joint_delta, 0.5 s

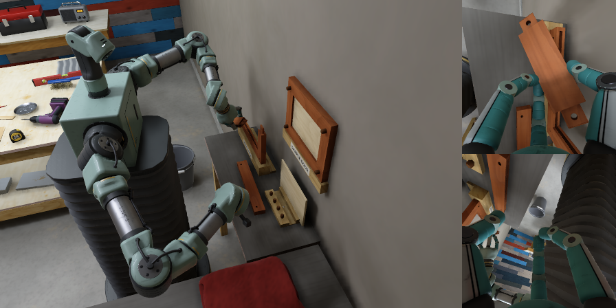R joints 50 65 -57 118 129 -80 -121, 382 -201 969, -7 64 -76, -99 -11 0, 37, tips 0 -62 147, 7 4 147, -8 4 147. L joints 98 40 -120 124 95 -105 -16, 466 275 941, 29 38 -88, 67 58 47, 26, tips 0 52 146, 5 -3 147, -5 -3 146. Torso joints 417. Base. Camera 366 -965 1841, 5 76 -65, 99 -11 -5

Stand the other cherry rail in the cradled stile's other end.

R498499499498498501498499t500500500i500500500m500500500 L482715611568222612823512t500473495i470518473m528517475 T502 B500500500
